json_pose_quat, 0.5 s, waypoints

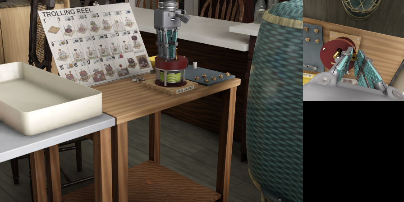R 572 -48 139, 1 0 -100, 19 98 0, 16. Camera -363 1101 473, 62 -71 -33, -75 -66 1
{"arm": {"position": [0.572, -0.048, 0.139], "rotation": [0.004, 0.098, 0.995, -0.002], "gripper": 0.016}}

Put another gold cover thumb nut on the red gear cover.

{"arm": {"position": [0.572, -0.048, 0.133], "gripper": 0.009}}
